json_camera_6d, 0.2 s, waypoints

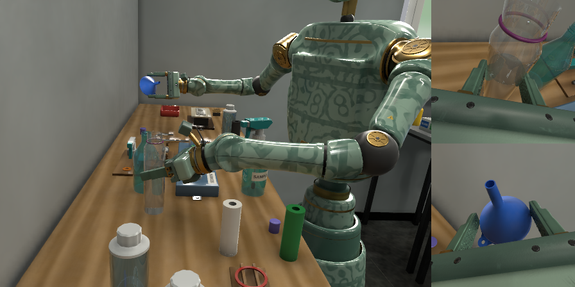R -276 -247 1403, -97 3 -26, -4 -100 3, 81. L -154 67 800, -90 23 36, 29 -28 92, 49. Base. Camera 427, 7 -95 -31
{"right": {"position": [-0.276, -0.247, 1.403], "rotation": [0.257, -0.042, -0.965, -0.044, -0.999, 0.032], "gripper": 0.081}, "left": {"position": [-0.154, 0.067, 0.800], "rotation": [-0.313, -0.931, -0.187, 0.289, -0.281, 0.915], "gripper": 0.049}, "base": [0.000, 0.000, 0.000]}

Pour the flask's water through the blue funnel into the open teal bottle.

{"right": {"position": [-0.275, -0.255, 1.363], "rotation": [0.443, 0.253, -0.860, 0.130, -0.967, -0.218], "gripper": 0.080}, "left": {"position": [-0.155, 0.068, 0.801], "rotation": [-0.314, -0.931, -0.187, 0.289, -0.282, 0.915], "gripper": 0.046}, "base": [0.000, 0.000, 0.000]}
